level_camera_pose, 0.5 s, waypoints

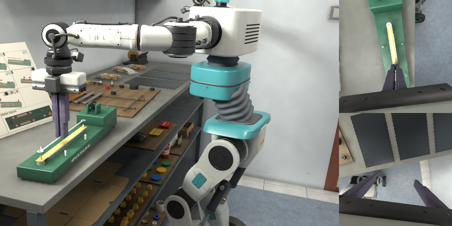R 151 230 1901, 0 100 0, 61 0 80, 128. L -272 348 875, 0 100 1, 98 0 -20, 4. Base. Camera 428, 2 30 95, 100 -5 0
R538557725500600500561500580128 L432587469500600501598500480004 B500500500

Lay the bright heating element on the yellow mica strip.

L432590469500600501598500480000
